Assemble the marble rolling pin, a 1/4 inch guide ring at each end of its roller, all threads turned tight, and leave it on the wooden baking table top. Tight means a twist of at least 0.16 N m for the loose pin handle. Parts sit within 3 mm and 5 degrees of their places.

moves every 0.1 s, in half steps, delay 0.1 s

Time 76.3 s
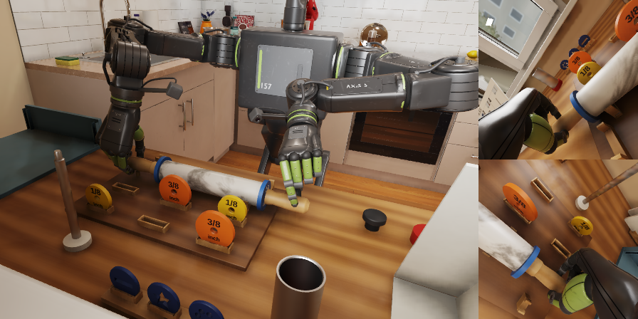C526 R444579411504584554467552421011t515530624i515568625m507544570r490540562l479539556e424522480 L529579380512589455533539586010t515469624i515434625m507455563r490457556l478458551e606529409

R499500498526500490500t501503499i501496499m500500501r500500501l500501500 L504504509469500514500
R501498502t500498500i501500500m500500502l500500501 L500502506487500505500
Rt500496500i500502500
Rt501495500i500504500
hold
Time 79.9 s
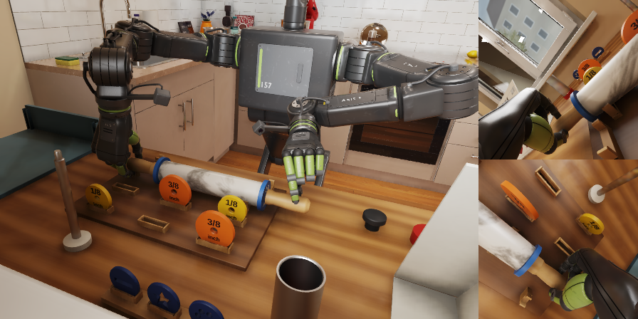C526 R444579411510574567471566431009t515534624i515572625m506544566r490540559l479540553e432522471 L529579381505580440529556577009t515469624i515434625m507455563r490457556l478458551e605532409

R503496503t500503500i500498500m500500501r500499501 L501496502
R506494504496500501500t500499500i500501500l500500501 L503494501504500499500
R507492506483500506500t500497500i500503500r500500501 L502498499519500493500
R503490507468500512500t500495500i500504500 L500500496537500484500
R502490512453500518500 L499500492559500475500
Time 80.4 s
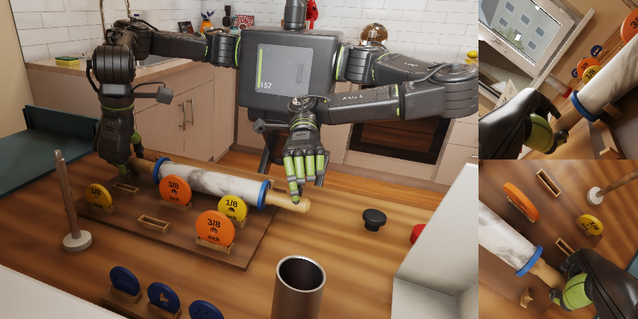C526 R445578411508577563470562428012t514532624i515574625m506544566r491540559l479540554e430521473 L529579381507583445531551581009t515469624i515434625m507455563r490457556l478458551e606531409

R503494514444500521500 L498500488575500472500e485460501
R505496513438500523500 L497502486584500468500
R507498512436500524500e461500571 L498506488586502467500
R509496512440500523500 L496508489583502471500
R507500512446500521500 L496512491575500473500
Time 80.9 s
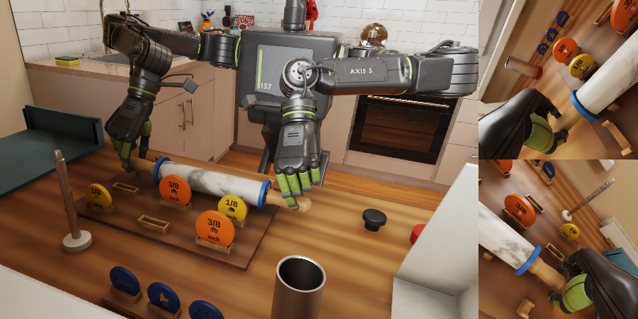C526 R445578412490598516463511408018t514528624i515577625m506544566r491540559l479540554e417520492 L529579380532595506535482592009t515469624i515434625m507455563r490457556l478458551e599523409

R505500509451500518500t501505500m500500508r499500507l500499506 L497512493565502475500
R505500509459498516500 L500512496554502479500
R502498506472498511500t501505500r500500505 L502510499539502485500
R501496504487500505500t500504500
R502496499504500499500t500504500 L506504504494500500500
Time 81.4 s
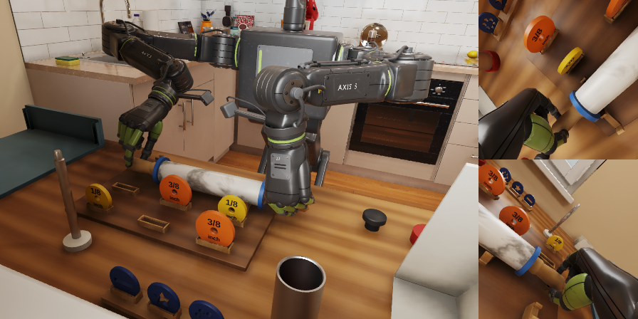C526 R445578412475594476466468412013t515533625i515578625m506544574r490540566l478539560e412526501 L528579379549570552527431567010t516469624i515434625m507455563r490457556l478458551e578526408

R503496497522500491500t500504500 L507500508469500510500
R500496494537500486500t500504500e513468478 L509498512451500517500
R499496492547500482500t500504500 L509498514439498521500e591480502
R498496490550500481500t500502499i500497500 L509500514432498524500e584480507
R498496488558500478500t501506497i501491499m500500498r500500498l501501498 L512502515423498529500e583494509
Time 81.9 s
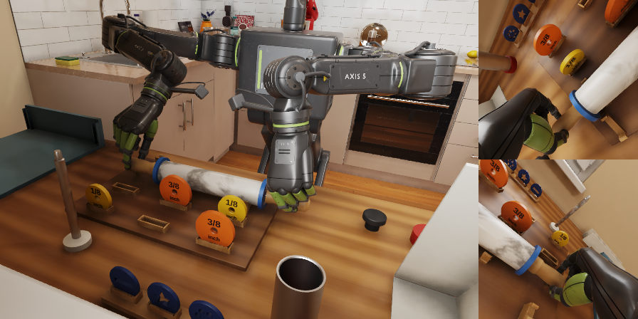C526 R445578412483599498463492407009t515537625i515578625m506544574r490540566l478539560e415520497 L528579379540587529533456584010t516469624i515434625m507455563r490457556l478458551e591523408

R498500488565500475500t501511495i501487498m500500497r500500497 L511506517416500532500e567510509
R498502488565500475500t501513495i501487498m500500497r500500497l501500497 L510508515414500533500e543524505
R498504488563500474500m500500497r500500497l500500497 L508510516416500532500e519538499
R498504490554500478500m500500497r500500497 L508512514428500530500e505546496
R498506494543500484500t501511497i502490499l500500498 L504510511443500524500e493542494
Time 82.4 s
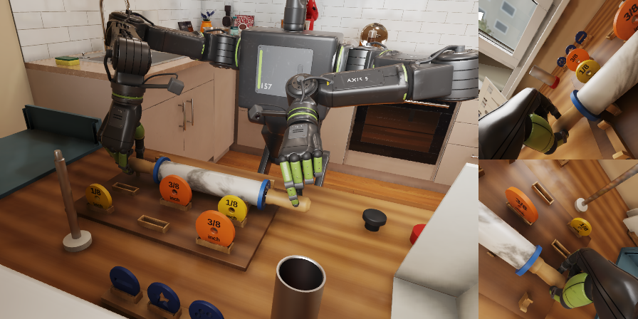C526 R445578411505585553468551420008t515537624i515576625m506544570r490540562l479539556e426519479 L529579381514590460534534588009t515469624i515434625m507455563r490457556l478458551e606526410

R499504498528500489500t501505499i501496500m500499500r499500500l501500500 L504508509463500516500
Rt501500500i500501500m500500502r500500502l500500501
Rt500498500i499503500
Rt501497500i500505500l500500501
Ri500504500
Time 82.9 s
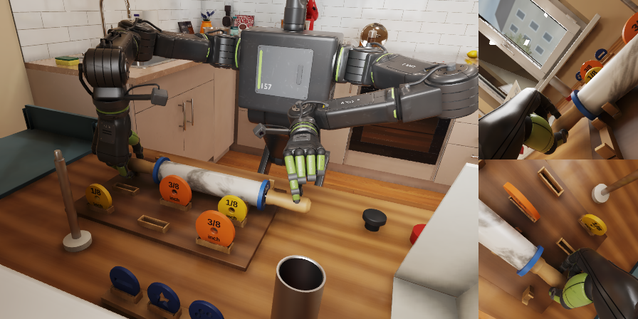C526 R445578411512571570474570434011t515534625i515577625m506544570r490540562l479540556e434522469 L530580381504577436528561574009t515469624i515434625m507455563r490457556l478458551e604532409

Ri500500499
Rt500494500i500496500m500500501r500500501l500500501
Rt500490500i500493501m500500502r500500502
R500496504489500504500t500491500m500500502l500500502 L500500500512500493500
R502494506474500510500t500494500i500497500m500500502r500500502 L499498496533500485500
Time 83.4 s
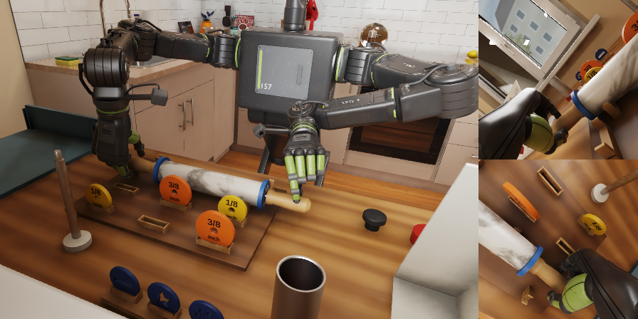C526 R445578411512571569473569433019t515525625i515575626m506544572r491540564l478540557e434522469 L530580381504577437528560575009t515469623i515434625m507455563r490457556l478458551e604532409

R502492510458500518500 L497498493554500479500e510462505
R504492511446500522500 L498498488571500473500e500456504
R506494515438500523500i500498500 L498500488582500469500e483470500
R508496514435500525500 L497504486588502467500e459488494
R508498514436500524500 L495508487587502469500
